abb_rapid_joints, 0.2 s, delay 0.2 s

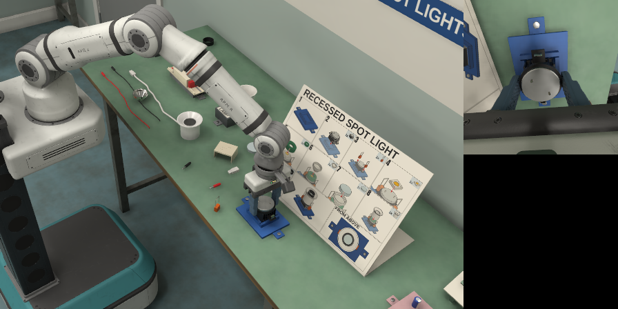R joints 65 57 70 0 53 30, 345 -610 49, -1 0 -100, -100 9 1, 58. Torso joints 506. Camera -342 -1278 1086, 48 56 -67, 78 -62 4
MoveAbsJ [64.9,56.6,70.3,-0.3,53.3,30.3], vmax, fine, tool0;
g_MoveTo 58.2;
Set_torso [506.2];

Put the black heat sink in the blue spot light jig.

MoveAbsJ [64.9,57.5,70.1,-0.3,52.7,30.3], vmax, fine, tool0;
g_MoveTo 68.2;
